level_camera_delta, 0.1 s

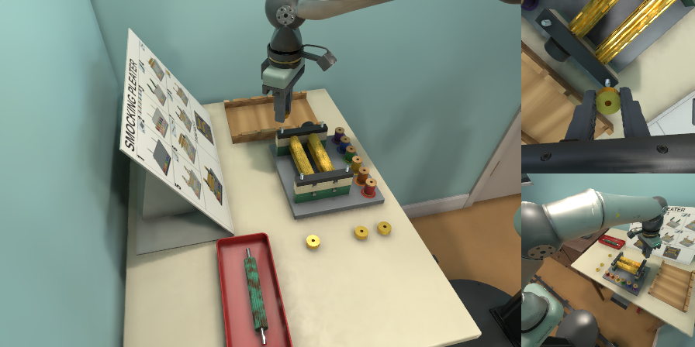R 44 473 660, 0 100 0, -43 0 -90, 23. Camera 612, -1 71 71, 100 1 0

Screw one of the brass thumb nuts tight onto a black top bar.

R501517500500500500477
